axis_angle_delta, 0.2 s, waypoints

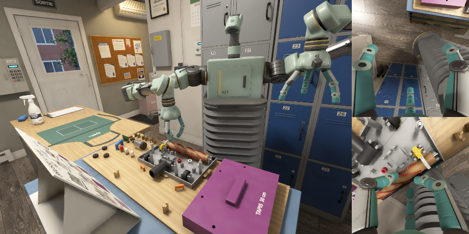R 342 -278 103, 1 7 -100, -99 10 0, 34, tips 0 -37 146, 14 9 146, -19 10 146. L 344 225 287, 0 0 -100, 21 -98 0, 142, tips 0 82 147, 71 -41 147, -71 -41 147. Base. Camera 1006 -72 445, -91 -26 -34, -24 97 -7

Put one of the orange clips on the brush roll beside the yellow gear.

right position: -1.3 -7.7 0.5; rotation: -0.05 0.01 1.00 18.3; gripper: 3.0; thumb: 0.0 0.7 0.0; index: 0.1 0.0 0.0; middle: 0.3 -0.1 0.0
left position: -0.1 -0.1 0.0; rotation: 0.94 -0.32 -0.12 0.1
base: 0.0 0.0 0.0
